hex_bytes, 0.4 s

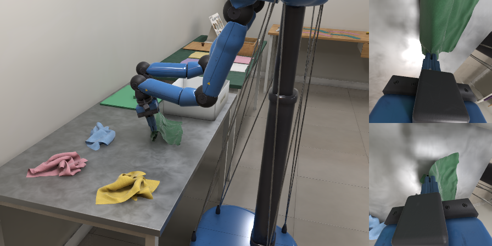R -115 733 1937, 31 95 0, 95 -31 -1, 2. L -114 733 1695, 31 95 0, 95 -31 -1, 3. Base. Camera 1612, 2 38 92, 100 -4 0

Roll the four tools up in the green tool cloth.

80589D5FD800800800FFF7FE8AE602800800800F15800800800
